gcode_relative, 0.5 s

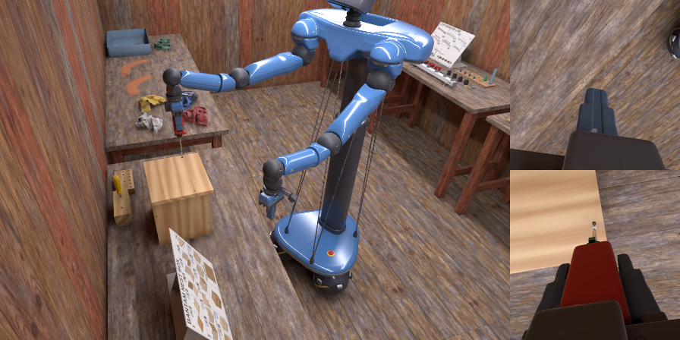R 734 -366 447, -1 0 -100, -41 -91 0, 46. L 711 203 273, 0 0 -100, -100 -6 0, 0. Base. Camera 1517 938 1300, -56 -58 -60, -72 69 2

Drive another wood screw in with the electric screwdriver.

T1 G91 G1 X-0.2 Y-0.1 Z-14.4 A0.0 B0.0 C0.0 S36.2
